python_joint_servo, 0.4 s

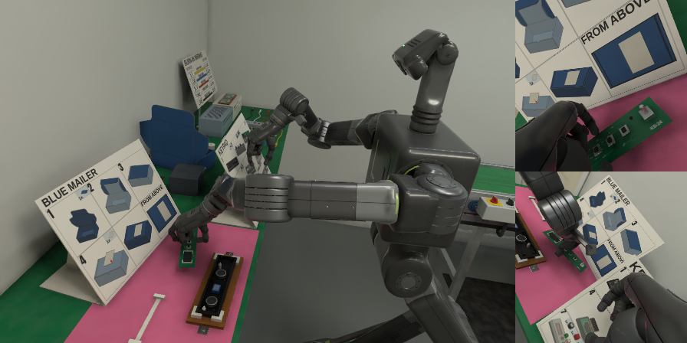R joints 50 52 -29 131 64 -94 31, 403 -201 222, 0 0 -100, 91 42 0, 18, tips 15 23 124, 15 71 125, 6 43 74, -10 40 66, -21 39 60. L joints 91 9 -117 78 -127 62 -82, 572 17 32, 0 0 -100, -98 -19 0, 24, tips 17 -20 107, 17 -73 108, 6 -44 63, -10 -43 56, -22 -42 51. Torso joints 312. Base. Camera 329 894 726, 6 -90 -44, -99 -11 8
right.servo_j([0.872, 0.901, -0.505, 2.282, 1.114, -1.646, 0.550])
right.gripper.move(0.018)
right.move_thumb(0.015, 0.023, 0.124)
right.move_index(0.015, 0.071, 0.125)
right.move_middle(0.006, 0.043, 0.074)
right.move_ring(-0.010, 0.040, 0.066)
right.move_little(-0.021, 0.039, 0.060)
left.servo_j([1.589, 0.162, -2.039, 1.366, -2.209, 1.089, -1.425])
left.gripper.move(0.024)
left.move_thumb(0.017, -0.020, 0.107)
left.move_index(0.017, -0.073, 0.108)
left.move_middle(0.006, -0.044, 0.063)
left.move_ring(-0.010, -0.043, 0.056)
left.move_little(-0.022, -0.042, 0.051)
torso.move(0.312)
base.move(0.000, 0.000, 0.000)

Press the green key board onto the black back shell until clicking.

right.gripper.move(0.019)
right.move_thumb(0.015, 0.024, 0.124)
right.move_index(0.015, 0.070, 0.125)
right.move_little(-0.021, 0.039, 0.059)
left.servo_j([1.604, 0.167, -2.032, 1.376, -2.195, 1.097, -1.436])
left.gripper.move(0.009)
left.move_thumb(0.017, -0.034, 0.103)
left.move_index(0.019, -0.059, 0.102)
left.move_middle(0.006, -0.045, 0.063)
left.move_ring(-0.010, -0.044, 0.056)
left.move_little(-0.021, -0.042, 0.051)
